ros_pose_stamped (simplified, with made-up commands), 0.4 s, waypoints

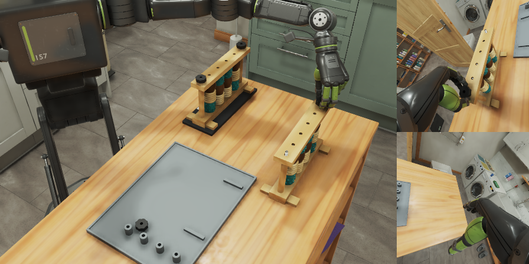R 580 -179 341, 0 0 -100, 100 0 0, 96, tips 15 -12 123, 21 106 124, 4 106 125, -13 107 122, -28 104 102. L 487 682 182, 1 0 -100, -99 14 0, 25, tips 15 -26 124, 24 -66 126, 6 -66 125, -10 -42 56, -22 -42 51. Base. Camera 1302 27 938, -71 24 -66, 34 94 -2
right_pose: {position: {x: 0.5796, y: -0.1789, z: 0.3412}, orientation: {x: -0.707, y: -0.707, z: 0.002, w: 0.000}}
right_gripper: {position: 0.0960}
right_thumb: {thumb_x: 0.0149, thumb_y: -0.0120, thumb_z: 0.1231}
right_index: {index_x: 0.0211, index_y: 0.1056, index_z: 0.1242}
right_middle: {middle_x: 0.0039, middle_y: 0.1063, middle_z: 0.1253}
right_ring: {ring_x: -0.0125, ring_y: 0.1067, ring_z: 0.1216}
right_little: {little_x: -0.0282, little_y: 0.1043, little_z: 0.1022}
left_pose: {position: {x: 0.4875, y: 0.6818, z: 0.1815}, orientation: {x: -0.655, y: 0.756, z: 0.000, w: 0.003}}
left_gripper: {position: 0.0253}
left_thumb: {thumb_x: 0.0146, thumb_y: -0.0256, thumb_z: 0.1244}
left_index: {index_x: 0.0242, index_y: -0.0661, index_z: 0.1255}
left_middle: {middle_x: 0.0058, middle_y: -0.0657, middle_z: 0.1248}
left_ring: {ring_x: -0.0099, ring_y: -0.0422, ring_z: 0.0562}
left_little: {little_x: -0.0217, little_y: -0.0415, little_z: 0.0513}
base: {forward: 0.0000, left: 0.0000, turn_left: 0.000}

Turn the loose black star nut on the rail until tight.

right_pose: {position: {x: 0.5797, y: -0.1791, z: 0.3411}, orientation: {x: -0.707, y: -0.707, z: 0.002, w: 0.001}}
left_pose: {position: {x: 0.4864, y: 0.6820, z: 0.1821}, orientation: {x: -0.774, y: 0.633, z: 0.001, w: 0.001}}
left_gripper: {position: 0.0364}
left_thumb: {thumb_x: 0.0147, thumb_y: -0.0192, thumb_z: 0.1248}
left_index: {index_x: 0.0244, index_y: -0.0736, index_z: 0.1258}
left_middle: {middle_x: 0.0058, middle_y: -0.0725, middle_z: 0.1251}
left_ring: {ring_x: -0.0099, ring_y: -0.0412, ring_z: 0.0562}
left_little: {little_x: -0.0211, little_y: -0.0407, little_z: 0.0520}
base: {forward: 0.0001, left: 0.0000, turn_left: 0.000}
